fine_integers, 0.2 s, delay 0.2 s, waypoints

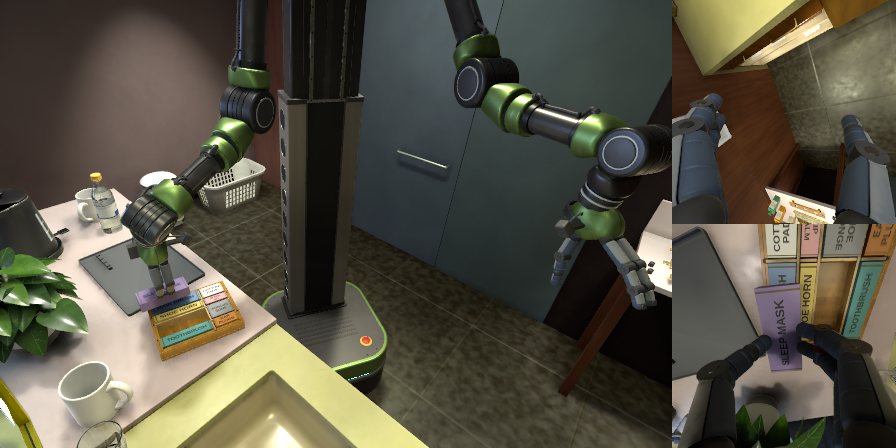R 265 -512 99, -1 -1 -100, 96 28 -1, 26, tips 0 -22 145, 12 21 147, -12 22 147. L 727 220 305, 48 0 -88, -88 0 -48, 126, tips 0 75 145, 12 -74 147, -12 -74 147. Base. Camera 1002 -383 711, -78 32 -54, 35 94 6
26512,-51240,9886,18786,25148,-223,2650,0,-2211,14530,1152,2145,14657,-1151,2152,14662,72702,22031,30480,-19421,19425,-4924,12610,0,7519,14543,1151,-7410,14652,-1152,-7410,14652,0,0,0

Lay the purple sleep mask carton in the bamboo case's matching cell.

32990,-47564,8434,19739,24470,-7,1217,0,-1154,14191,1151,1342,14437,-1151,1383,14450,72687,21980,30499,-19419,19422,-4946,12610,0,7519,14542,1151,-7410,14652,-1151,-7410,14652,40,26,6
